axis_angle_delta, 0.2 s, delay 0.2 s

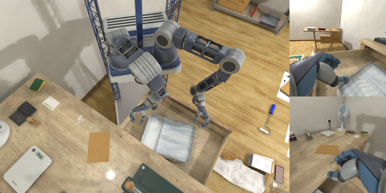R 561 -104 257, 68 -26 -69, -39 -92 -3, 33, tips 13 17 104, 18 62 105, 3 62 105, -10 63 102. L 601 290 133, 60 -52 -60, -65 -76 2, 42, tips 13 -12 104, 18 -67 105, 3 -66 105, -10 -67 102. Camera 952 -121 1240, -48 8 -87, 18 98 -1

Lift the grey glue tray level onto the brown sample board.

right position: -1.7 3.2 -9.2; rotation: 0.06 -1.00 0.02 3.7; gripper: 3.3; thumb: 0.0 0.0 0.0; index: 0.0 0.0 0.0; middle: 0.0 0.1 0.0; ring: 0.0 0.0 0.0
left position: 5.4 -2.8 -2.2; rotation: -0.48 0.26 0.84 4.5; gripper: 4.2; thumb: 0.0 0.0 0.0; index: 0.0 0.0 0.0; middle: 0.0 -0.1 0.0; ring: 0.0 0.0 0.0
